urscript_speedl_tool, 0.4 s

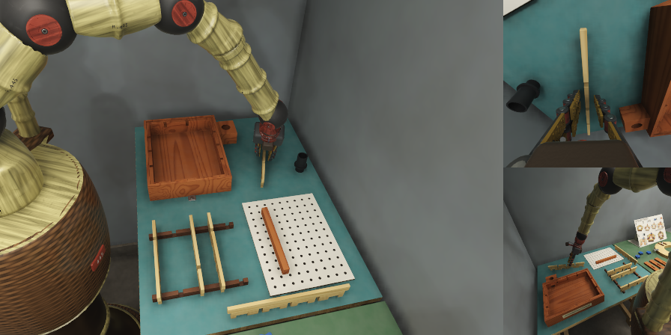R 109 821 962, 2 89 45, -100 -1 5, 29. Base. Camera 1743, 5 68 73, 100 -8 0

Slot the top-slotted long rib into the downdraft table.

speedl(in_tool([0.011, 0.000, 0.022, 0.00, 0.00, 0.00]), a=5)
rq_move(225)
set_base([0.000, 0.000, 0.000])
